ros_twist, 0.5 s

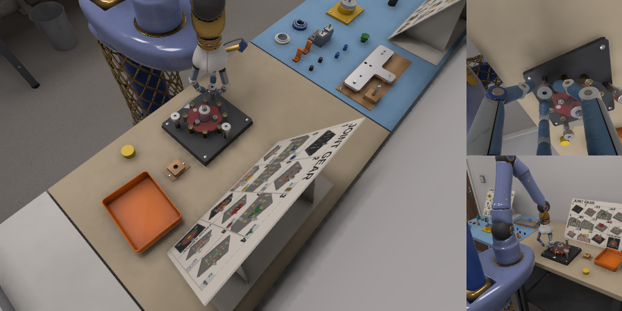R 334 -51 928, 0 -1 -100, 58 -81 1, 35, tips 0 -25 146, 22 13 146, -22 12 147. Base. Camera 736 -418 1517, -30 36 -88, 73 68 3

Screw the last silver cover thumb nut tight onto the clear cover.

twist: {linear: {x: 0.000, y: 0.000, z: -0.001}, angular: {x: 0.01, y: 0.01, z: 2.05}}
gripper: {position: 0.035}
thumb: {thumb_x: 0.000, thumb_y: 0.000, thumb_z: 0.000}
index: {index_x: 0.000, index_y: 0.000, index_z: 0.000}
middle: {middle_x: 0.000, middle_y: 0.000, middle_z: 0.000}
cmd_vel: {linear: {x: 0.000, y: 0.000}, angular: {z: 0.000}}
